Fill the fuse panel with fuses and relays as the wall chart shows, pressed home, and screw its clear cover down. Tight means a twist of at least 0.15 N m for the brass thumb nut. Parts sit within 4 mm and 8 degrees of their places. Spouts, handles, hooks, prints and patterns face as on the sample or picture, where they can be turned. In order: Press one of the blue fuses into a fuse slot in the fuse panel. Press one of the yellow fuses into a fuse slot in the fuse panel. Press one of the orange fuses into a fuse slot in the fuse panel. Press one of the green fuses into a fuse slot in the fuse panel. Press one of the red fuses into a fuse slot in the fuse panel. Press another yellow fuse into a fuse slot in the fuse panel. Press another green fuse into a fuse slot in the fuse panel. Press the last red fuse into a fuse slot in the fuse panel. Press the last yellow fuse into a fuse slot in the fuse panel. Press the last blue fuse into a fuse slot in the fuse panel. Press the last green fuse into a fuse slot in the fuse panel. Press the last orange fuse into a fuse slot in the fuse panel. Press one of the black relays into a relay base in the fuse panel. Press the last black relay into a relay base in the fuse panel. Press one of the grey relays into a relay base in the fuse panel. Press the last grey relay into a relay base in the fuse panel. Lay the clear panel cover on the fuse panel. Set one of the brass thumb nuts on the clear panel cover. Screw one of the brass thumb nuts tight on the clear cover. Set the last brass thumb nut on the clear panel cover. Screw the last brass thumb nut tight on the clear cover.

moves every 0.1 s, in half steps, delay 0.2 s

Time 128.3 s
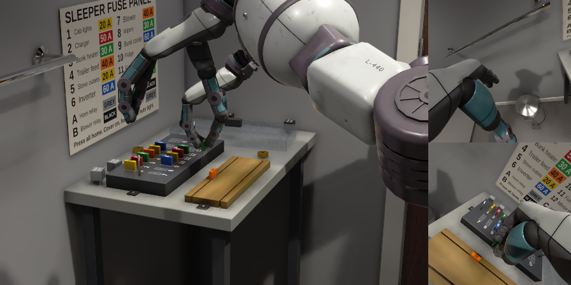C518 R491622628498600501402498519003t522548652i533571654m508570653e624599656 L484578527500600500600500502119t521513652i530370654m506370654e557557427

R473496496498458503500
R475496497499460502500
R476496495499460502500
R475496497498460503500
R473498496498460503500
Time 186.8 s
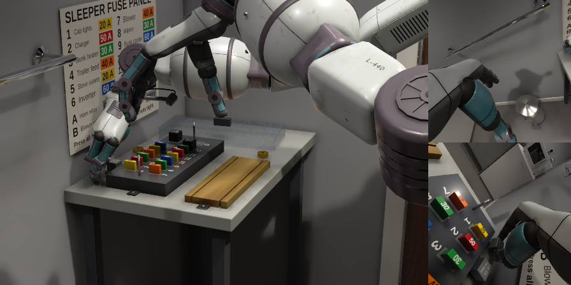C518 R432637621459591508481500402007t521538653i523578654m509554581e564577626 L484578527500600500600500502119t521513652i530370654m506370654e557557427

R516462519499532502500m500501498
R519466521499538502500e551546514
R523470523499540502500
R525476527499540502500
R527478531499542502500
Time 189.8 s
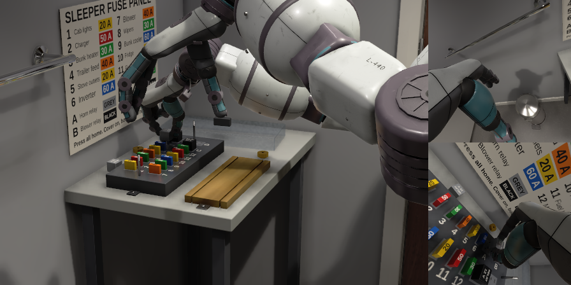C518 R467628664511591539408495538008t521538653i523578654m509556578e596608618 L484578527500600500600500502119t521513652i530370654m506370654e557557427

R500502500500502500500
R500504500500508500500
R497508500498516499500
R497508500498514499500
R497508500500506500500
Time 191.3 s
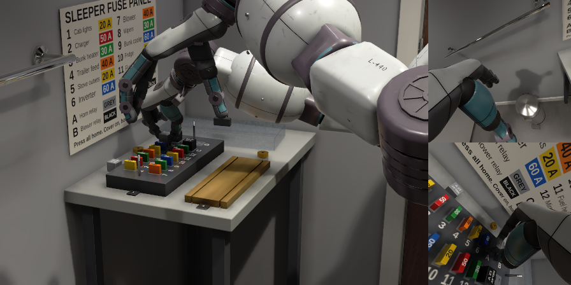C518 R467630663514591538411495545008t521539652i523579654m509556578e594607615 L484578527500600500600500502119t521513652i530370654m506370654e557557427

R502494504
hold
R500494500
hold
hold
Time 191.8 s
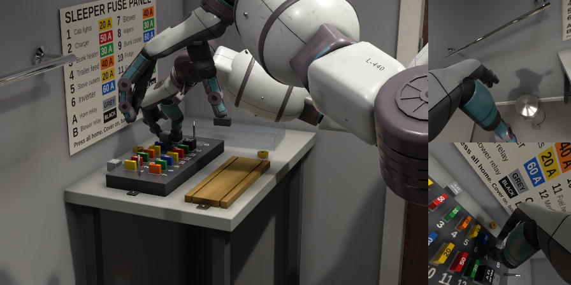C518 R468629664514592538411496545008t522539652i523579654m509556578e594607615 L484578527500600500600500502119t521513652i530370654m506370654e557557427

hold
hold
R502502501500494500500
R503502500500490500500
R503506500500490500500
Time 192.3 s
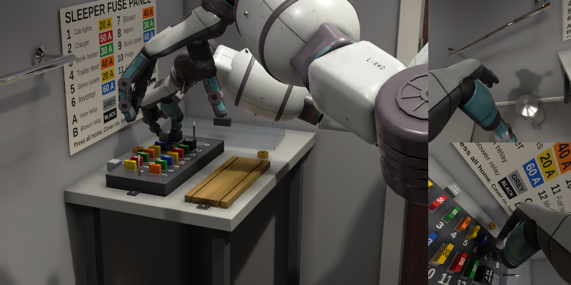C518 R467628664514592538411496545008t522539652i523579654m509556578e593607615 L483578527500600500600500502119t521513652i530370654m506370654e557557427

R500508500
R500514500
R500516500
R500514500
hold
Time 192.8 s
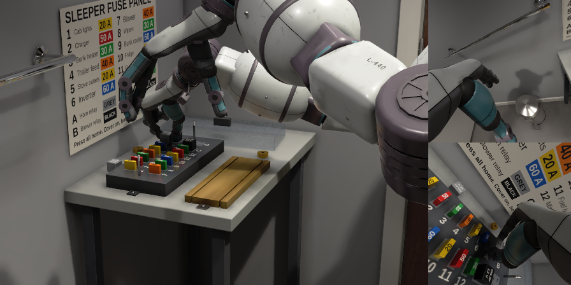C518 R468630664512592538408495540008t522539652i523579654m509556578e596608617 L484577527500600500600500502119t521513652i530370654m506370654e557557427

hold
hold
hold
R500516500t505529490i506469488
R500522500t505531489i506468487
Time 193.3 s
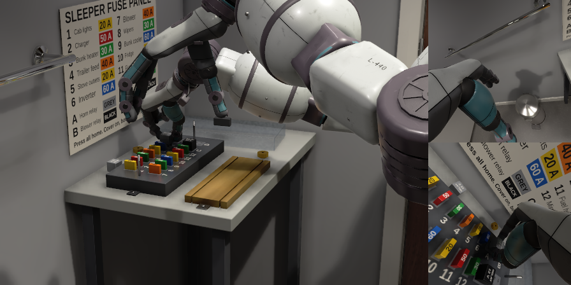C518 R468630664512591539408495540008t522539652i523579654m509556578e596608617 L484578527500600500600500502119t521513652i530370654m506370654e557557427

Rt504531488i501466485
Rt502532488i498468486
hold
hold
hold
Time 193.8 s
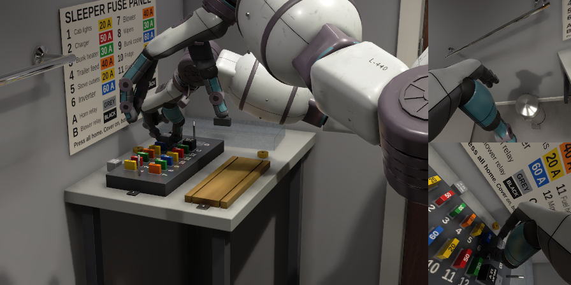C518 R467631663512592538408495540007t519539652i523578654m509556578e596608616 L484578526500600500600500502119t521513652i530370654m506370654e557557427

R503520507i506467486
R501528508
R503534510
R503540507500500497500
hold
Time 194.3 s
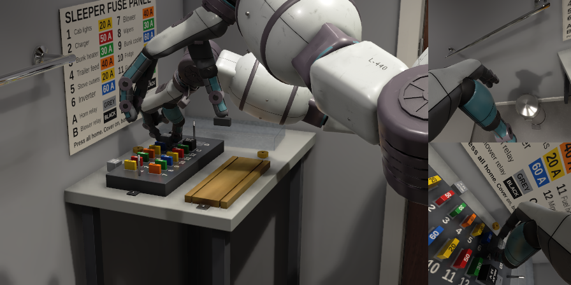C518 R467631664512592539409495540007t519539652i526578655m509556578e596608616 L484577526500600500600500502119t521513652i530370654m506370654e557557427

hold
hold
hold
hold
R500518503t505529489i502469488
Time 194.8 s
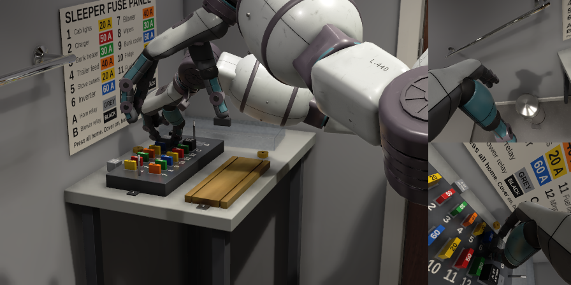C518 R468632663512591539409495541007t520540652i527578655m509556578e596608616 L484578526500600500600500502119t521513652i530370654m506370654e557557427

R500506500t503522493i501477492
R499504502t501507498i501492498
R500502503t502500500i502500500
Rt501500500i501500500
Rt501500500i502500500
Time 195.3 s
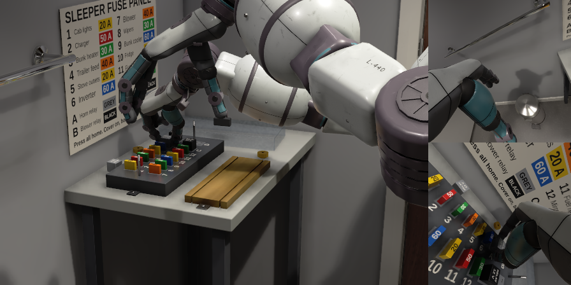C518 R467632663512592538409496540008t519539652i525579655m509556578e596608616 L483578527500600500600500502119t521513652i530370654m506370654e557557427

Ri501500500
Rt500498500i501502500
Rt501493500i499506500m500499504
R502504501t501492500i497506499m500498508
Rt501495501i497504500m500498509
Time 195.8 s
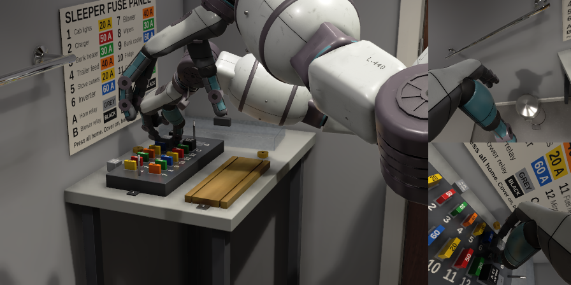C518 R468632663513592538408496540012t520536653i526581655m509556578e596608616 L484577527500600500600500502119t521513652i530370654m506370654e557557427

R502500501i498500500m500500508
R500486500i499499500m500501506
R500470497502500501500t501499500i499501500
R493460493500490503500t501497500i499503500m499500502
R489466485499478502500
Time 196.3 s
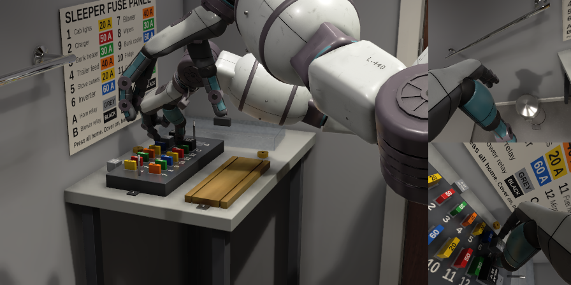C518 R468631664513592538408496540020t521529653i523586655m509554590e596608616 L484577527500600500600500502119t521513652i530370654m506370654e557557427

R481474482497466500500m500500501
R477486477496462499500
R473492476496460499500
R473494473496458499500
R473496473496458499500
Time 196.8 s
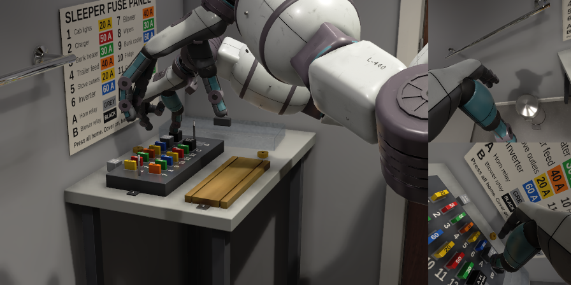C518 R464623660503592539402495521025t522527653i522589655m509554592e596607621 L484577527500600500600500502119t521513652i530370654m506370654e557557427

R471496475496458499500
R471500475494458498500
R471502475495458497500
R471504475495460497500
R471502475496460499500
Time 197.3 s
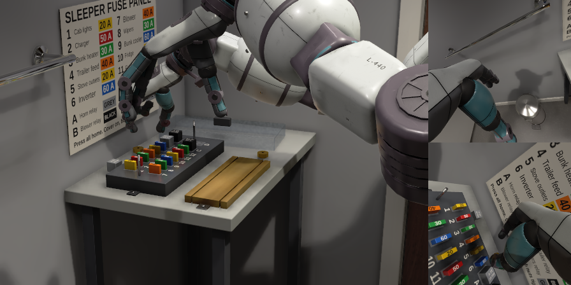C518 R456621653491593536401496485025t522527653i522589655m509554593e594603628 L484577527500600500600500502119t521513652i530370654m506370654e557557427

R471504475496458499500
R471506475497458498500
R469506475495458497500
R470510473495458497500e459470503
R471512475497460498500
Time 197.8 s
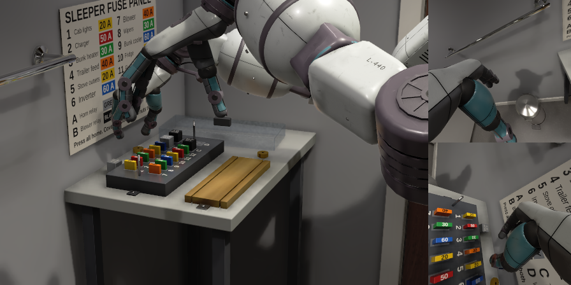C518 R448622645480594529414498448025t522527653i522589655m509554593e587594634 L484578527500600500600500502119t521513652i530370654m506370654e557557427

R471514475498460496500
R472512477498460496500
R474514479498460496500
R480524480498462496500
R482520484498468496500
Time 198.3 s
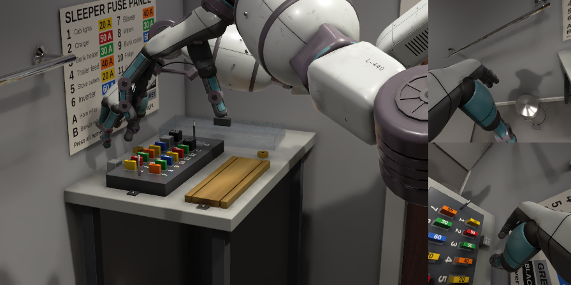C518 R440624639475595520435499424025t522527653i522589655m509554593e578587634 L483577527500600500600500502119t521513652i530370654m506370654e557557427

R489512492498480499500
hold
hold
R503500500
hold
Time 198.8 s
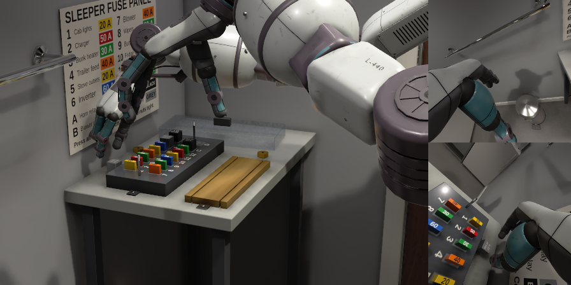C518 R437628636473595514454500411025t522526653i522589655m509554593e569580632 L483578527500600500600500502119t521513652i530370654m506370654e557557427

R504508498
R508520496
R511528495t499504500i500496500
R510528497t500508499i501493499m500500499
R506522499t500502500i500499500m500500501
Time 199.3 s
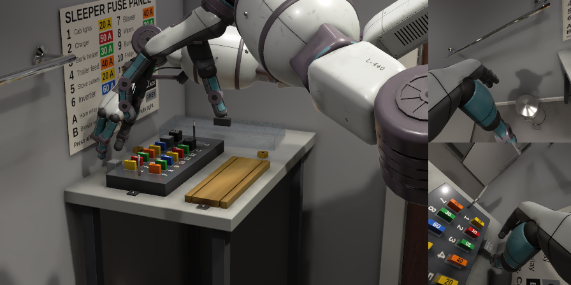C518 R438630635473595514454500411025t522526653i522589655m509554593e570581632 L484578527500600500600500502119t521513652i530370654m506370654e557557427

R503522500t500500499i499500500m500500501
R501520498t500499500i500501500
hold
hold
Rt500501500
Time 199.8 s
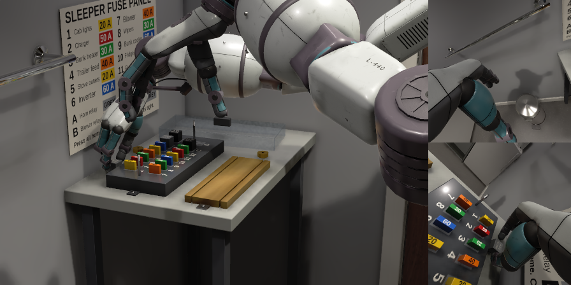C518 R439636635473595514454499411019t521531653i522586655m509554593e572583631 L484578527500600500600500502119t521513652i530370654m506370654e557557427

R502500501t500504500i500497500
Rt500504500
Rt500504500i500497500
Rt500503500i500497500
Rt500503500i500496500
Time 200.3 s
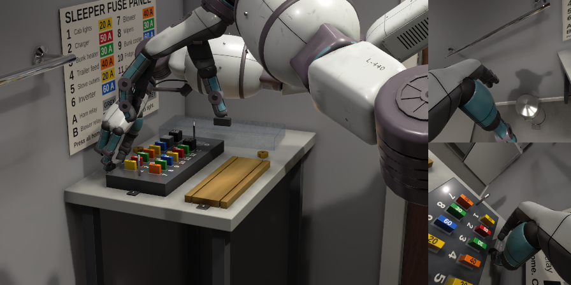C518 R439636635473595514454499411014t522534653i523583654m509554593e572583631 L484578527500600500600500502119t521513652i530370654m506370654e557557427

Rt499503500
Rt500499500i500501500
Rt501508498i501492498m500500498
Rt502517495i503483495m500499496
Rt503524492i504476492
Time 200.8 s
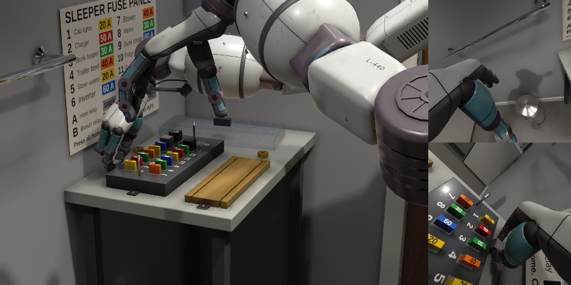C518 R439636635473595514454499411011t521536653i523581655m509554593e572583631 L484578527500600500600500502119t521513652i530370654m506370654e557557427

Ri504478492m500500496
Rt502523492i503477492m500500496
Rm500500496
Ri504477492m500500496
hold
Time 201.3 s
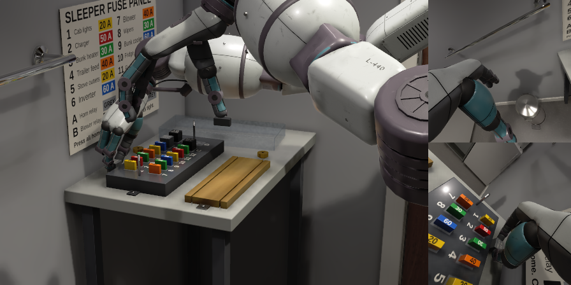C518 R439636635473595514454499411007t522539652i523579654m509554587e572583631 L484578527500600500600500502119t521513652i530370654m506370654e557557427

R500490500500504500500m500500496
R500474497500506500500
R501454496500514500500t503523493m500501497
R500440493500528500500
R509436494498538499500
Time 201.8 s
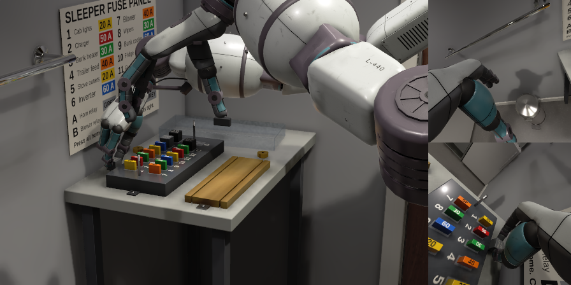C518 R439633635473595514451499413007t521539652i524579654m509554581e573584632 L483578527500600500600500502119t521513652i530370654m506370654e557557427

R520438502497540500500m500501498
R532446513499540502500
R543456523499540502500e549536508
R551466529499540502500
R554476534500540500500
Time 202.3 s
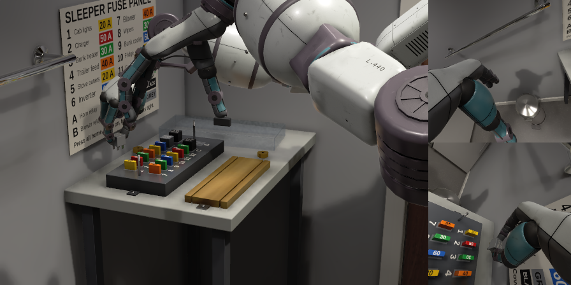C518 R443619635478596520428498431008t521539653i524579654m509556578e580589634 L484578527500600500600500502119t521513652i530370654m506370654e557557427

R555486537500540500500
R555492540500540500500
R554498541502540501500
R556502542502540501500
R554506541500540500500
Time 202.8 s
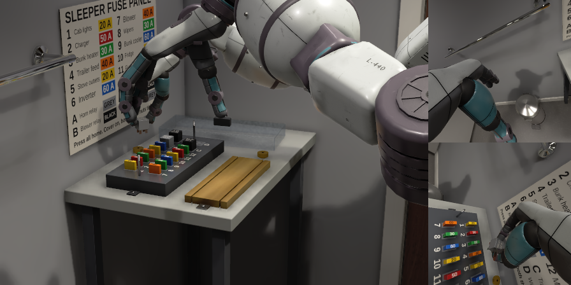C518 R457613644485596525408497460008t521539653i524579654m509556578e593598636 L484578527500600500600500502119t521513652i530370654m506370654e557557427

R553510543500542500500e539530484
R551514542500542500500e535530478
R551520542502540501500e535528478
R550520543503540500500t504523492
R549524542503540500500
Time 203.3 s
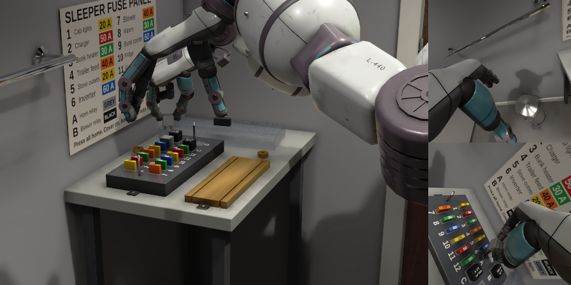C518 R471615655494596528400495495008t521539653i524579654m509556578e605606633 L484578527500600500600500502119t521513652i530370654m506370654e557557427

R547530541501540498500
R543536540501540498500
R533538533503532500500
R520540517503520500500
R510530507
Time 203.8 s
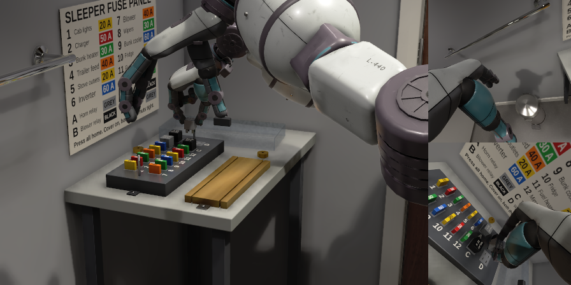C518 R484621666504596528405495530008t522539653i524579654m509556578e612611628 L484578527500600500600500502119t521513652i530370654m506370654e557557427

R502516501
hold
hold
hold
hold
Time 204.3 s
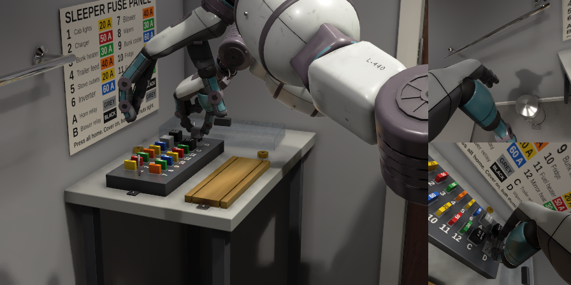C518 R486627669506596529408494538008t522539653i524579654m509556578e614613626 L484578527500600500600500502119t521513652i530370654m506370654e557557427

R502504501500504500500
R502508501498508499500
R502510501
R499508502
R499512502
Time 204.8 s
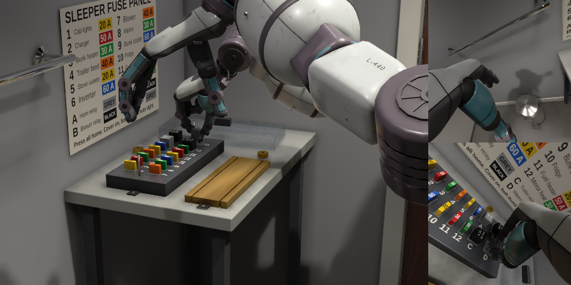C518 R487628669507596528409495540008t522539653i524579654m509556578e614613625 L484578527500600500600500502119t521513652i530370654m506370654e557557427

R500516500
hold
R502512501500500500500
hold
hold
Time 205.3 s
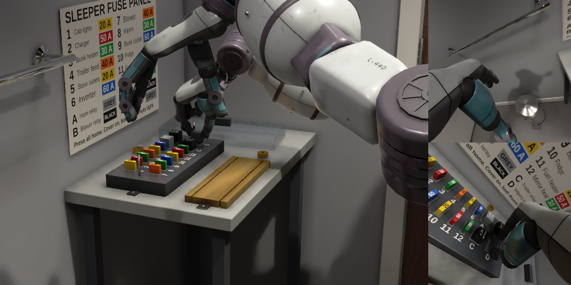C518 R487629669507596528409495541008t522539652i524579654m509556578e614614624 L484578527500600500600500502119t521513652i530370654m506370654e557557427

hold
R500516500t505529489i505471489
R500522500t505531488i505469488
Rt506531488
hold
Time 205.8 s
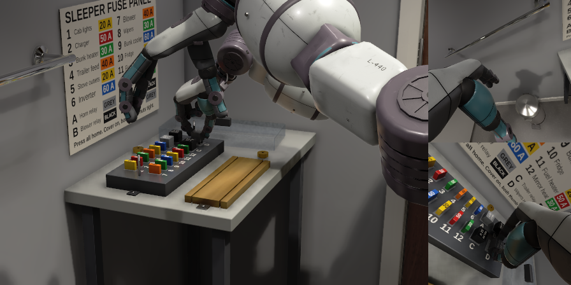C518 R486630669507596528409495541007t522539652i524579654m509556578e614614624 L484578527500600500600500502119t521513652i530370654m506370654e557557427

hold
R500522503
R499530504
R501534506t504531488i506469487
R501538506
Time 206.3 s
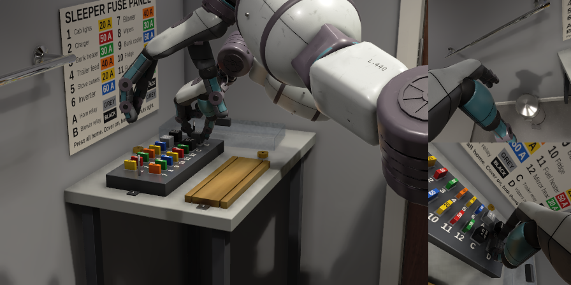C518 R487630669507596529409494541007t521540652i523579654m509556578e614614624 L484578527500600500600500502119t521513652i530370654m506370654e557557427

R499538504
hold
hold
hold
R498516499t500527490i495472489
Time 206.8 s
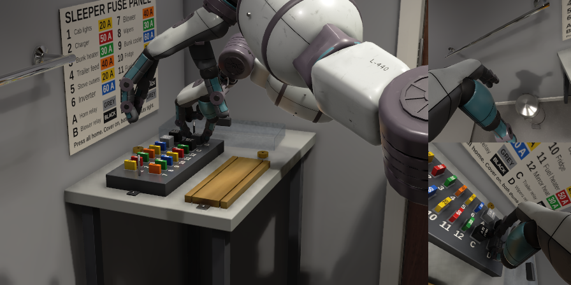C518 R487632670507596529410494542007t525540652i533579655m509556578e615614624 L484578527500600500600500502119t521513652i530370654m506370654e557557427

R500506500t500519494i495478492
R500502503t501506498i500492498
Rt504500500i506499500
R502502504t502500500i504500500
Rt501500500i502500500
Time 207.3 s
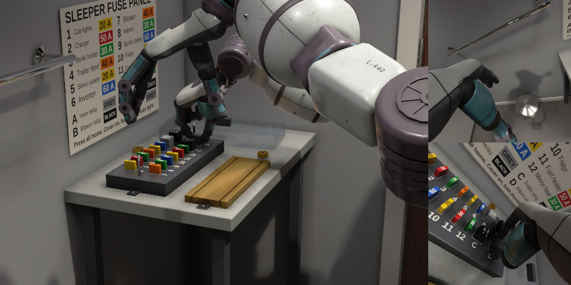C518 R487632669507596528409495542008t522539652i527580655m509556578e615614624 L483578527500600500600500502119t521513652i530370654m506370654e557557427

Ri502500500
Rt499496500i500503500m500499502
Rt499494500i500504500
Rm500500502
Rt499496501i496502500m500499506
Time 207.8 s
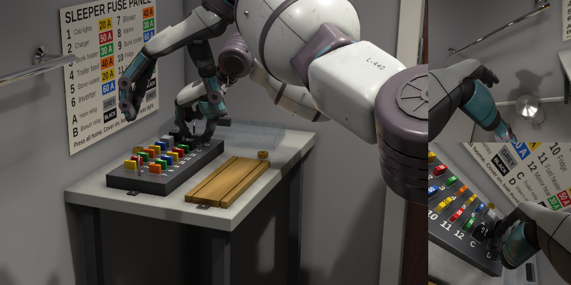C518 R487632670507596528409495541011t524537652i532582655m509555579e615614624 L484577527500600500600500502119t521513652i530370654m506370654e557557427

R500500500t498498501i494501500m500499508
R500492500t498498501i493501500m500499509
R500480500500502503500m500500507
R497468498500508503500i497500500
R495466494499512502500t499502500i498498500m500501502
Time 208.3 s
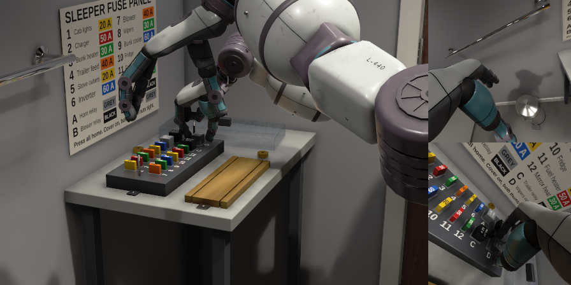C518 R487631670507596528409495541019t522530653i526586655m509554588e615614624 L484577527500600500600500502119t521513652i530370654m506370654e557557427

R490470493497516500500t500504499i499496499
R489480495497518500500t500509498i500491498m500500498
R492492494497514500500t500501500i500499500m500500501
R497498498
hold
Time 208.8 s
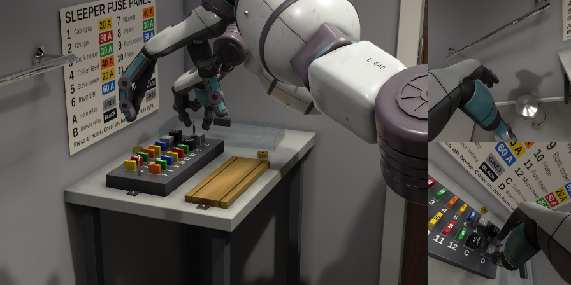C518 R485623669508596526414494551013t522534652i523582654m509554592e609613622 L484577527500600500600500502119t521513652i530370654m506370654e557557427

hold
hold
hold
hold
R501504498
